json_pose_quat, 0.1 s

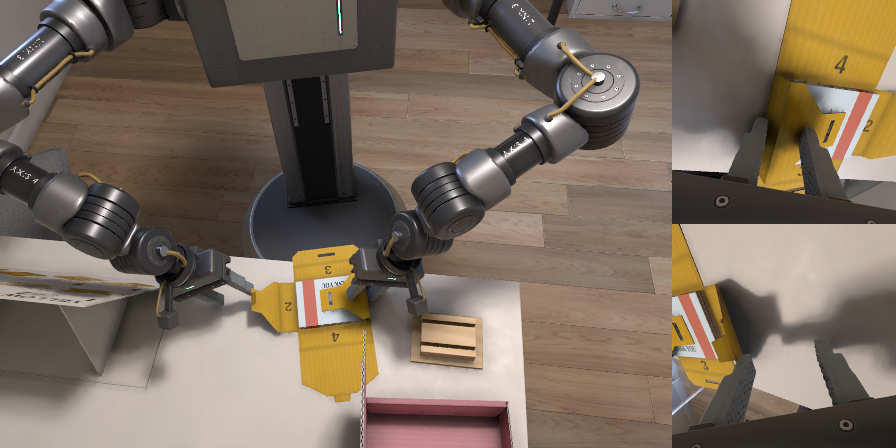R 500 -163 40, -1 44 -90, 2 -90 -44, 55. L 520 65 27, 1 -43 -90, 2 -90 43, 30. Base. Camera 902 28 905, -52 0 -86, 10 99 -5
{"right": {"position": [0.500, -0.163, 0.040], "rotation": [0.226, -0.974, -0.010, 0.002], "gripper": 0.055}, "left": {"position": [0.520, 0.065, 0.027], "rotation": [0.219, 0.976, 0.012, 0.001], "gripper": 0.030}, "base": [0.000, 0.000, 0.000]}

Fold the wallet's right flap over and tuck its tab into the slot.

{"right": {"position": [0.500, -0.150, 0.042], "rotation": [0.239, -0.971, -0.007, 0.003]}, "left": {"position": [0.519, 0.066, 0.024], "rotation": [0.217, 0.976, 0.013, 0.000], "gripper": 0.029}, "base": [0.000, 0.000, -0.001]}
